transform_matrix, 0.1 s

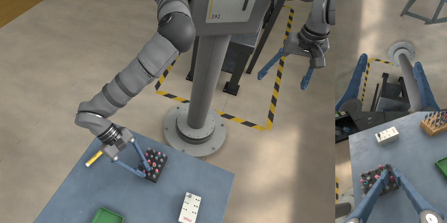R 636 -360 54, 46 54 -71, 76 -65 0, 9. L 416 120 230, 0 0 -100, -37 -93 0, 124. Camera 860 -294 734, -56 4 -83, 7 100 0
right matrix: 0.460 0.762 0.455 0.636 0.538 -0.647 0.540 -0.360 0.706 -0.003 -0.708 0.054; gripper: 0.009
left matrix: 0.929 -0.371 -0.001 0.416 -0.371 -0.929 -0.001 0.120 0.000 0.001 -1.000 0.230; gripper: 0.124

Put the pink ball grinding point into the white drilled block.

right matrix: 0.460 0.762 0.456 0.636 0.538 -0.648 0.539 -0.360 0.706 -0.003 -0.708 0.072
left matrix: 0.929 -0.371 -0.001 0.416 -0.371 -0.929 -0.001 0.121 0.000 0.001 -1.000 0.230
